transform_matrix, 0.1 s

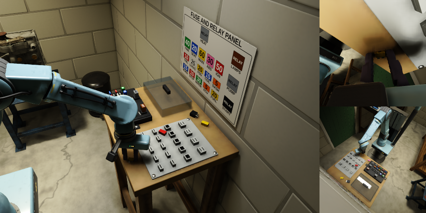R 532 -38 865, -5 -8 -100, 87 -49 0, 25. Base. Camera 425 -567 1509, 31 71 -63, 92 -40 0
matrix: 0.489 0.871 -0.051 0.532 0.867 -0.491 -0.084 -0.038 -0.099 -0.003 -0.995 0.865; gripper: 0.025
base: 0.000 0.000 0.000

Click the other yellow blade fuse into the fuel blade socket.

matrix: 0.434 0.876 -0.211 0.534 0.789 -0.483 -0.380 -0.036 -0.435 -0.002 -0.901 0.866; gripper: 0.024
